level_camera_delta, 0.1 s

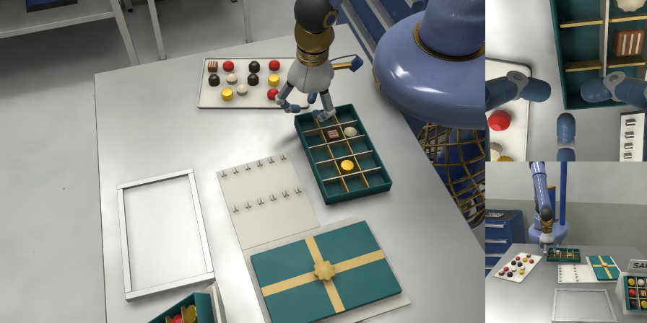R 100 713 635, 1 100 0, -39 0 -92, 31, tips 0 -24 133, 20 11 132, -20 12 132. Camera 1657, -5 82 58, 100 6 0

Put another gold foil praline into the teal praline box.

R456500520500505501499t500500500i500500500m500500500
